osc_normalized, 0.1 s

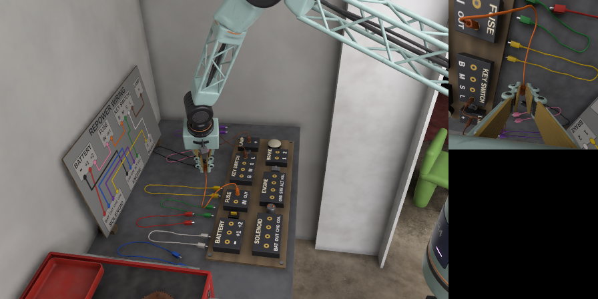R 856 -370 65, 8 -28 -96, 98 18 3, 14. Base. Camera 528 738 1027, 17 -77 -61, -98 -18 -6

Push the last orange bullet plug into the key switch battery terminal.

[-0.006, 0.002, 0.154, 0.043, -0.105, -0.043, 1.00, 0.000, 0.000, 0.000]
